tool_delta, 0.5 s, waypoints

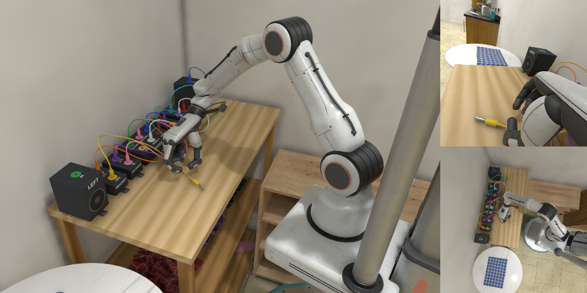R -114 742 979, 11 93 -35, -84 -10 -53, 8, tips 24 46 154, 25 89 157, 9 61 105, -14 57 94, -30 55 84. Base. Camera 1620, 0 55 84, 100 -1 0

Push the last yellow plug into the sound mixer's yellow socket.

R505486510506508509501t499499500i500500500m500501500r500500500l500500500 B500500500
